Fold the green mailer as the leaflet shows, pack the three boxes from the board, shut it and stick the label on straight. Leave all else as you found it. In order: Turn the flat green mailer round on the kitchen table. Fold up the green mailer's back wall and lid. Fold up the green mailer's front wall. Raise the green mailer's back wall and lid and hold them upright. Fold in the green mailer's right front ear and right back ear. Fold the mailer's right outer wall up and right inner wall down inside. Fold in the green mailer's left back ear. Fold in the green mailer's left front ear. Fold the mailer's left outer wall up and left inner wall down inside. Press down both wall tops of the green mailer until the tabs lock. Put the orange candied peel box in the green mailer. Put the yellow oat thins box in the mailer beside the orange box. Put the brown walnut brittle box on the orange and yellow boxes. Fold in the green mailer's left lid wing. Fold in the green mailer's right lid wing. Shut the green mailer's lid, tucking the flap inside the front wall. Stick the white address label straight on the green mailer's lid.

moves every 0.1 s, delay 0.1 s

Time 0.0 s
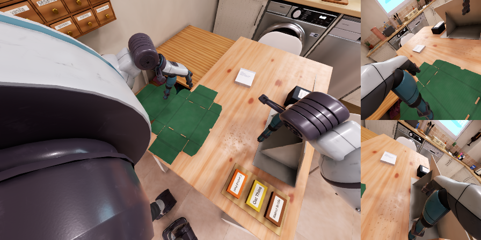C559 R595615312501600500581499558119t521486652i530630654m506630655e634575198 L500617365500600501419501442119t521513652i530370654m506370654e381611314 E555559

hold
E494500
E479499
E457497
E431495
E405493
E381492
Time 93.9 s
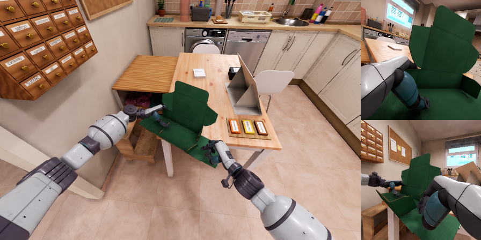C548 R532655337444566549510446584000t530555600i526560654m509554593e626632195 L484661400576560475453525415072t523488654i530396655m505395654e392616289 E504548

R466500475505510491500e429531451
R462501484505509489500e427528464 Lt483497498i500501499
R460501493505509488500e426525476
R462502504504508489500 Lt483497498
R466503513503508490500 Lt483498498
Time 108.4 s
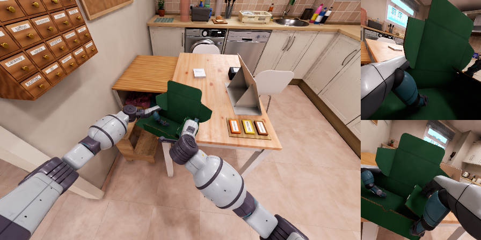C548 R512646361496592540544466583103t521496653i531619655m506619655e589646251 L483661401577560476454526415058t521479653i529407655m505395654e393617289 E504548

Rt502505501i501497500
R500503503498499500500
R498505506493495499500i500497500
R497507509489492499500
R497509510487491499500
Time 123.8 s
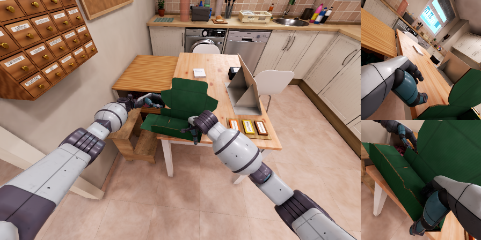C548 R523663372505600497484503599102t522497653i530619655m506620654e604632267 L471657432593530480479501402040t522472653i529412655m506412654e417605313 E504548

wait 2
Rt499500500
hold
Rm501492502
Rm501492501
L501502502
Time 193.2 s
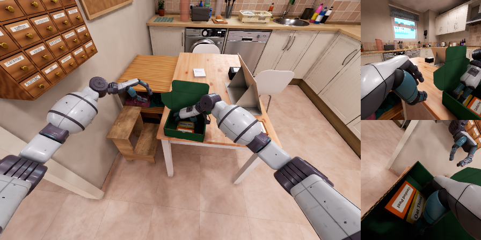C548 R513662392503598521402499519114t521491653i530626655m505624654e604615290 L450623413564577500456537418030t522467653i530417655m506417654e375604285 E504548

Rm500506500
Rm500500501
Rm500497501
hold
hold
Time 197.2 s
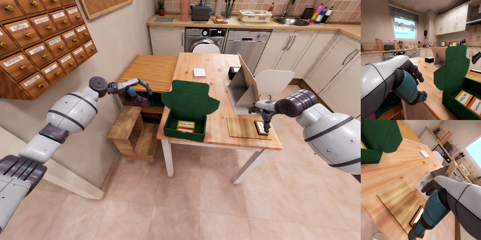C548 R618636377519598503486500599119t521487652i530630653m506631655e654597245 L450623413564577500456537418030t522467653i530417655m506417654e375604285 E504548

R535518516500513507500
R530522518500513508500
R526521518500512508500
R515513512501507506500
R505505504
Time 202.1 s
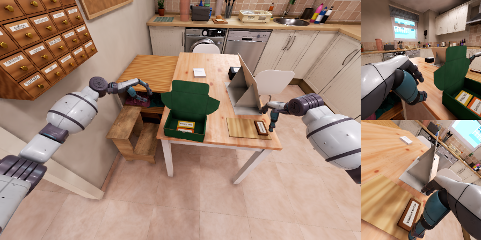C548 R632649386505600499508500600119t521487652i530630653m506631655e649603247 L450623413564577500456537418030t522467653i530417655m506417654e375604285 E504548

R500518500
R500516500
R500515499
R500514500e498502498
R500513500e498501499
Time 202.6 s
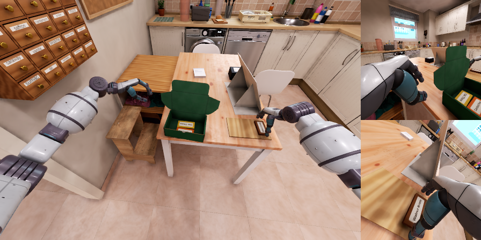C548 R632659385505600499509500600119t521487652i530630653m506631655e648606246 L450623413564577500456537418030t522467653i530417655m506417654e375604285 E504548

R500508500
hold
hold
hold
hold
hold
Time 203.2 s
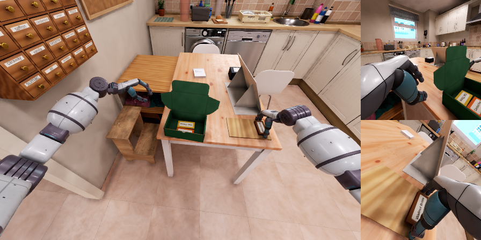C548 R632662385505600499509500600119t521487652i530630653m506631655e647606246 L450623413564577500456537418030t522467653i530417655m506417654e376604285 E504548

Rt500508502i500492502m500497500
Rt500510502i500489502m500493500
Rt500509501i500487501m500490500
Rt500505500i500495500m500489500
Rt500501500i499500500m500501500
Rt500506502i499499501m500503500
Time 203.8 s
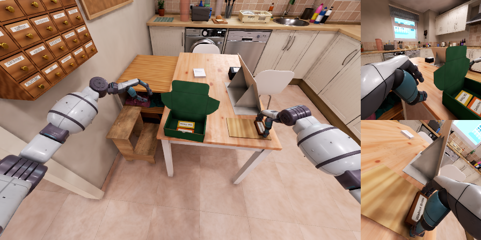C548 R632662385505600499509500600107t521493653i530621654m506621655e647606246 L450623413564577500456537418030t522467653i530417655m506417654e376604285 E504548

Rt500510502i500495501m500502500
Rt500511502i500492501m500498500
hold
Rt501510501i500491501m500497500
hold
hold
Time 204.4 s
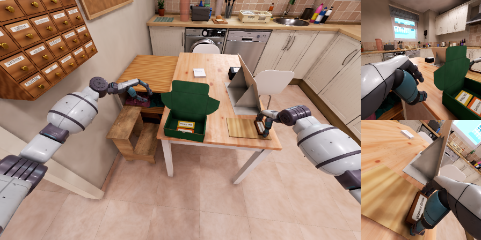C548 R632662385505600499509500600105t521496654i530621654m506622655e647606246 L450623413564577500456537418030t522467653i530417655m506417654e376604285 E504548

hold
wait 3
R500493500
R500485500
R501481500
R500484500
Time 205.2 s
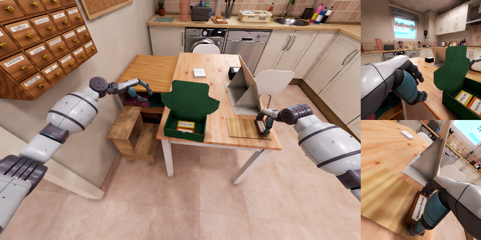C548 R632658385505600500509500600105t521496653i530621654m506622655e648605247 L450623413564577500456537418030t522467653i530417655m506417654e376604285 E504548

R500490500
hold
hold
hold
R488486494500492500500
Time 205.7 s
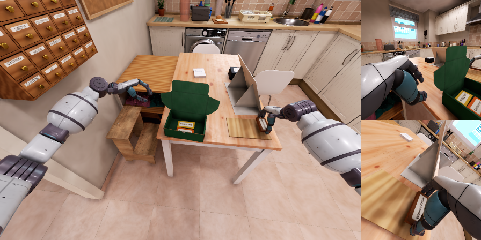C548 R632655385505600499509500600105t521496653i530621654m506622655e649604247 L450623413564577500456537418030t522467653i530417655m506417654e376604285 E504548

R474473487500484500500
R465469485500482500500
R460476485500482500500
R453482488500482501500
R448488489499482501500
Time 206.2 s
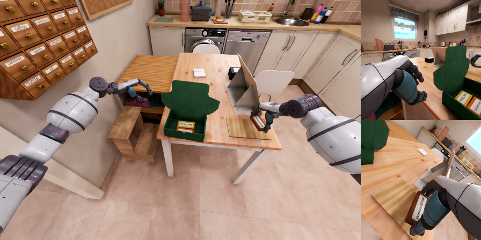C548 R616642379506600502481500598105t521496653i530621654m506622655e653599245 L450623413564577500456537418030t522467653i530417655m506417654e376604285 E504548

R445490490499483501500
R444490491500483501500
R443491490500483501500
R444491490500483500500
R443491490499483500500
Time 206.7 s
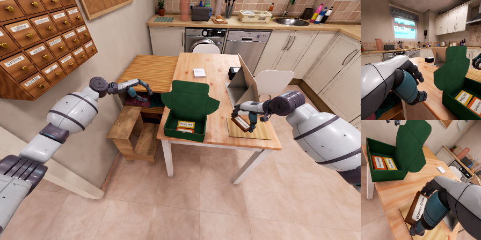C548 R583637373505600504448500585105t521496653i530621654m506622655e648602251 L450623413564577500456537418030t522467653i530417655m506417654e376604285 E504548

R444492491499483501500
R444492493500483501500
R445494495500483501500
R445496501500482501500
R445499507499482500500
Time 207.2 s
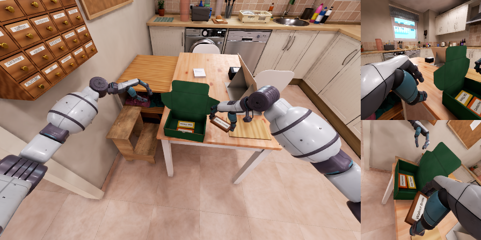C548 R553633370504600505423500564105t521496653i530621654m506622655e638607265 L450623413564577500456537418030t522467653i530417655m506417654e376604285 E504548

R445500512499481500500
R445501514500481501500
R447503514500482501500
R450505513500483500500
R457511514501485500500
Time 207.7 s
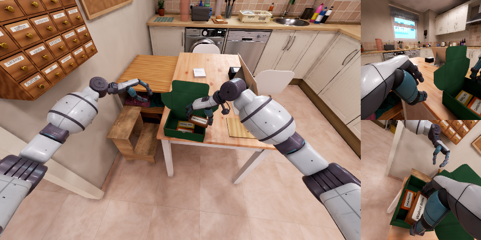C548 R524635377502600505406501534105t521496653i530621654m506622655e618609285 L450623413564577500456537418030t522467653i530417655m506417654e376604285 E504548

R465518514501488501500
R476525512500492501500
R485528510500495500500
R493530506
R498529504
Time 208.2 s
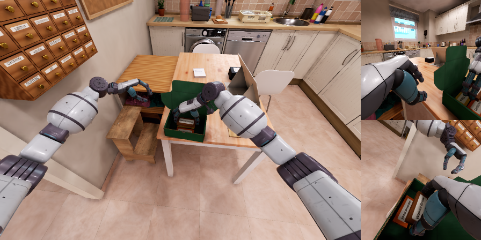C548 R512648382502600505402501520105t521496653i530621654m506622655e605612292 L450623413564577500456537418030t522467653i530417655m506417654e376604285 E504548

R500524502
R501518501e500504497
R501514500e501502498
R500512500
R500506500
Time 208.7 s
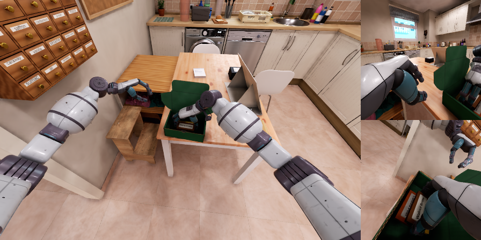C548 R512658383501600505402500520105t521496653i530621654m506622655e604615290 L450623413564577500456537418030t522467653i530417655m506417654e375604285 E504548

hold
hold
R500500500500499500500
hold
hold
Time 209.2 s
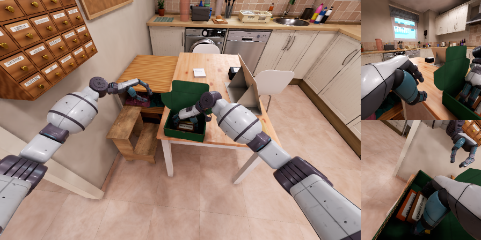C548 R512659383501600505402500519105t521496653i530621654m506622655e604615290 L450623413564577500456537418030t522467653i530417655m506417654e376604285 E504548

Rt501507501i499493501m500499500 Lt500502500i500498500m500498500
Rt500502500i500498500 Lt500506500i500495500m500494500
R500500500t500499500i500501500m500501500 Lt500509500i500492500m500491500
Lt500508500i500492500m500492500
Ri500501500m500502500
Rt500500501i500501500
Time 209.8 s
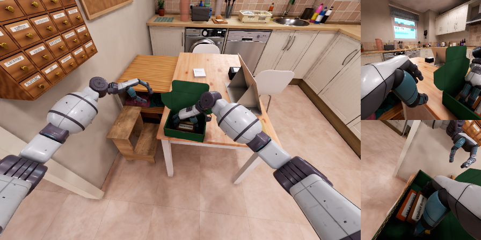C548 R512659383501600505402500519108t521494653i530622654m506623655e604615290 L450623413564577500456537418049t521476653i530407655m506407654e376604285 E504548

Rt500498500i500503500m500503500
Rt500494499i500507500m500506500 Lt500501500
Rt500493498m500506500
hold
hold
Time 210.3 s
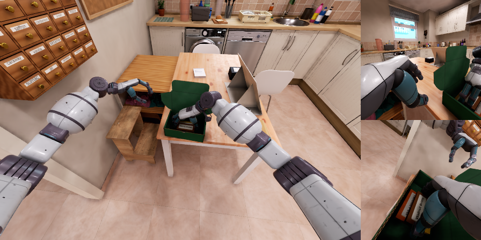C548 R512659383501600505402500519119t521487652i530630653m506630655e604615290 L450623413564577500456537418050t521477653i530407655m506407654e376604285 E504548

hold
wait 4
L500500500499499500500
R500494499 L501501502497498499500
R500487499 L501502505496496497500
R500477499 L502504508493493494500
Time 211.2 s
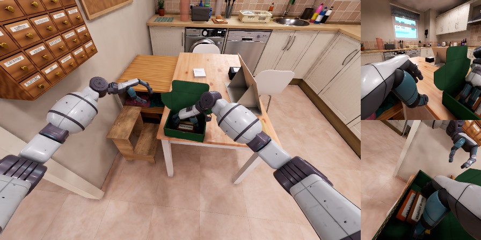C548 R512657383501600505402500519119t521486652i530630653m506630655e605614290 L451623414565576500458535416050t521477653i530407655m506407654e376604285 E504548

R500471498 L502507510490490493500
R501470498 L503508511489489492500
R503473497 L503508512488489492500
R507479496 L504509513487490493500
R511483496 L504509515487490493500
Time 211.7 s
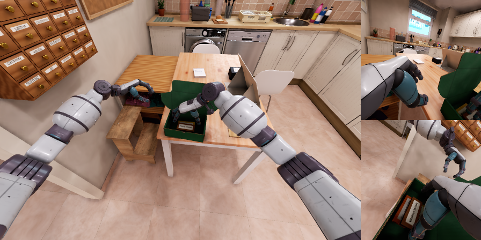C548 R513642382501600505402500519119t521486652i530630653m506630655e608610292 L452627420576565498479522405050t521477653i530407655m506407654e379606287 E504548

R513487496 L504510515487490493500
R516489496 L504509515488491494500
R523492494 L506507512490493495500e505496510
R532495492499500501500 L509505510493496497500
R542498490498500501500 L511502507497499499500
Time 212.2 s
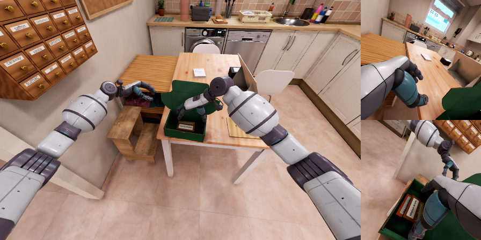C548 R522636379501600505402500519119t521486652i530630653m506630655e617608288 L455631427583555497495502400050t521477653i530407655m506407654e383604292 E504548

R549500489498500500500 L514501505499501500500
R552502488497500500500 L514501505500502500500
R551503488 L515499505500503500500
R545504490498500500500 L515500503
R536507492498500500500e520492483 L518500501500502500500
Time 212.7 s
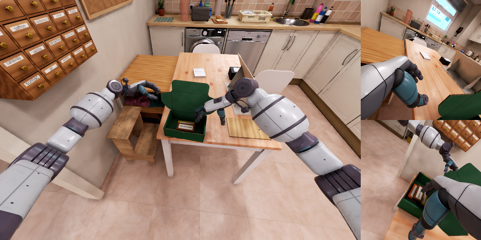C548 R549637373500600502402500519119t521486652i530630653m506630655e632604275 L462631430584554493492500400050t521477653i530407655m506407654e389605297 E504548

R522510495 L520500499
R510513498499500500500 L521500497
R502514499 L519501495500499500500
R500512500 L517500495
R500511500 L513500495500498500500
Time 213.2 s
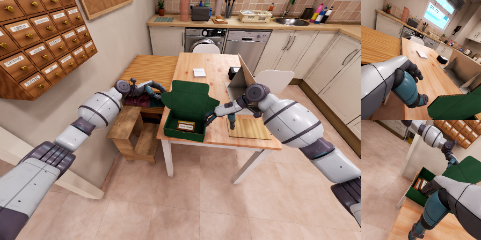C548 R557643371500600500402500519119t521486652i530630653m506630655e635605272 L473631429584554493492500400050t521477653i530407655m506407654e392606298 E504548

R500510500 L510500496500497500500
R500507500 L506499497
hold
hold
hold
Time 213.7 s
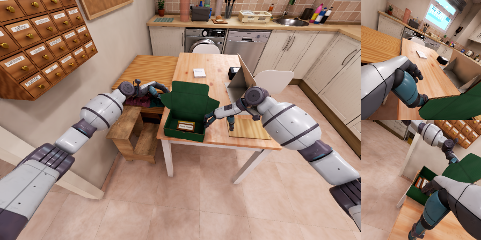C548 R557645371498600501402498519119t521486652i530630653m506631654e635606271 L477631428584554495494500400050t521477653i530407655m506407654e391607297 E504548

hold
hold
Rm499500501
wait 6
R500507500m499500501 L499500499500499500500
R500508500 L497500494500498500500
R500509500 L495501486500495501500e480498486
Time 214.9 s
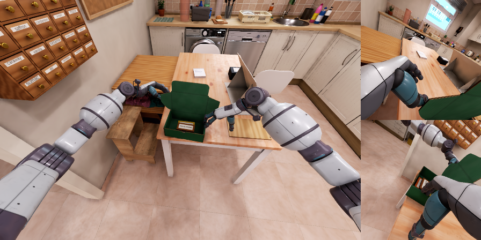C548 R557645371497600501402497519119t521486652i530630653m506630654e635606271 L476631426584554496496500400050t521477653i530407655m506407654e389607296 E504548

L493501481500492501500e472497479
L493500478500490500500e471498476
Rm499500502 L494501478500488499500
L496501480500486499500
L498500482500484500500
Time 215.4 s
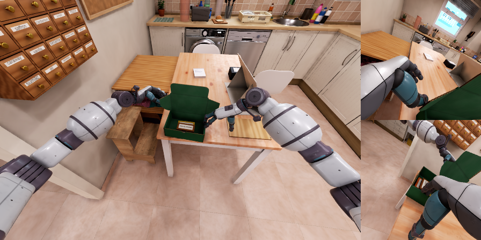C548 R557645371496600502402496519119t521486652i530630653m506630655e635606270 L473631416583555514516500401050t521476653i530407655m506407654e376607283 E504548

L502500483499484500500
Rm499500501 L506500484499485500500
L512500487500488500500t501502500
L518501491
L523502496500502500500
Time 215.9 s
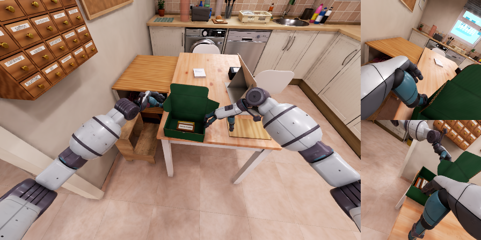C548 R557645371496600502402496519119t521486652i530630653m506631655e635606270 L477630408578555532537501407048t520475653i530407655m506407654e383622271 E504548

L524502501499509500500t502505501e500489516
L524502504499514500500e491476525
Rm499500500 L521501506500517500500t502505501
L518502507500517499500t502503501
Rm499499500 L515500508499516499500
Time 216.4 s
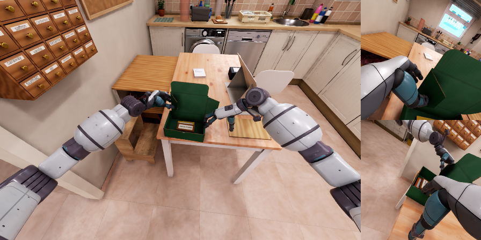C548 R557645371497600502402496519119t521486652i530630653m506631654e635606270 L489630408583554512513501401053t521480654i530407655m506407654e380610283 E504548

L509501506499510500500t502500500
L503500504
Rm499499502 Lt502498500
L500500501500500500500t502498500
Lt502497500
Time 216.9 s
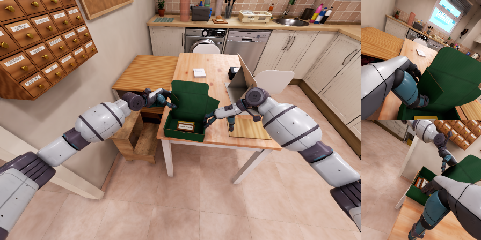C548 R557645371497600502402496519119t521486652i530630653m506631654e635606271 L491630409584555504504500400053t521480654i530407655m506407654e380606288 E504548

hold
Rm499498501 Lt501497500
Lt501497500
Lt501497499
Lt501497499
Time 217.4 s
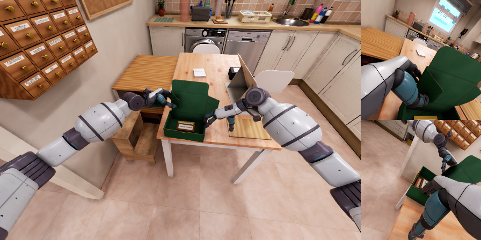C548 R557645371497600502402496519119t521486652i530630653m506631654e635606270 L491630409584555504504500400051t522478654i530407655m506407654e380606288 E504548

Rm500498502 Lt500498500i500502500m500501500
L501502501t499500500i500505500m500505500
L502502501500501500500i500505500
L503502500500502500500i500505500m500505500
L503501500i500505500m500505500
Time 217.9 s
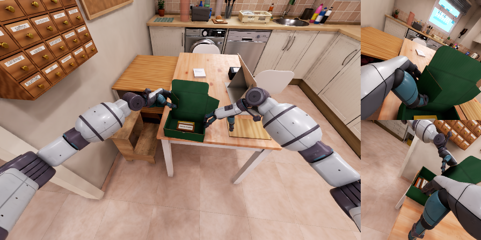C548 R557645371496600502402496519119t521486652i530630653m506630655e635606270 L491630409584555502503500400046t521478653i530412655m506412654e380605289 E504548

L503501501500501500500i500505500m500505500
L503501501500502500500i500505500m500505500
Rm499498501 Li500505500m500505500
L502501500500501500500i500505500m500505500
L503501500500502500500i500506500m500505500
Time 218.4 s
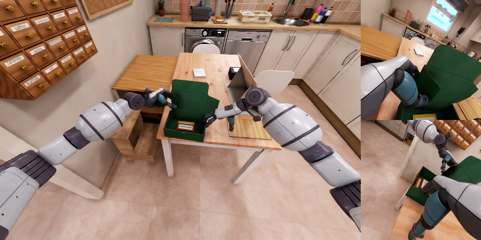C548 R557645371496600502402496519119t521486652i530630653m506630655e635606270 L493630408584555500500500400038t520478653i530420655m506419655e380605289 E504548

Li500506500m500505500
L502501501500501500500i500506500m500505500
L503501500499501500500i500506500m500505500
L503501500499502500500i500506500m500505500
L503502500500502500500i500506500m500505500
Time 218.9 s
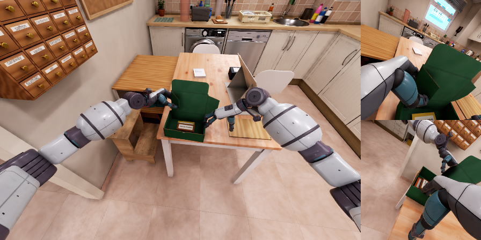C548 R557645371496600502402496519119t521486652i530630653m506630654e635606270 L494630408584555497497500400031t520478653i530428655m506427655e381605290 E504548

Li500500499m500505500
Lt501494500i500503499m500501500
L501501501t502489499i500504498m500500499
Lt502485498i500508498m500502498
L501501501500501500500t502486498i499508497m500504498
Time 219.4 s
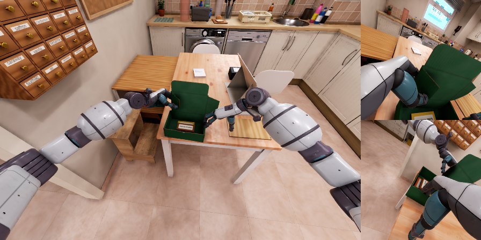C548 R557645371496600502402496519119t521486652i530630653m506630654e635606270 L494630407584555497496500400020t521471653i530432654m506430654e381605290 E504548

Lt501489498i499509497m500505498
Lt500493499i500508498m500504499
Rm499498501 Lt499496500
Lt499498500i500505499m500502500
Lt499500500i500502500m500501501
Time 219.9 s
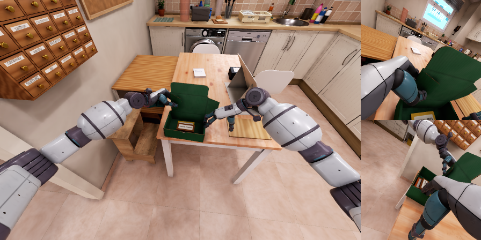C548 R557645371496600502402496519119t521486652i530630653m506631654e635606270 L494630407584555496495500400008t521465652i530439653m506435653e381605291 E504548

Lt499499500i500503500m500502501
Lt499498500
Lt499496500i500504499m500502500
Lt500494499i499504499m500502499
Lt500493499i499505499m500503499
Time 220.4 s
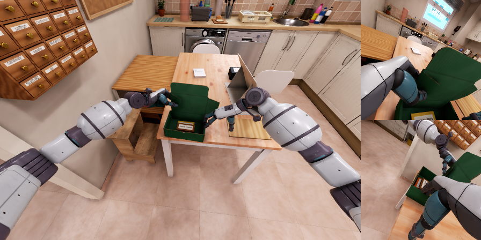C548 R557645371496600502402496519119t521486652i530630653m506630654e635606270 L494630407584555496495500400007t521465653i530440654m506436654e381605291 E504548

hold
Lt500493499i500506498m501504499
Lt500492498m501505499
hold
Lt500491498
Lt500490498i499505498
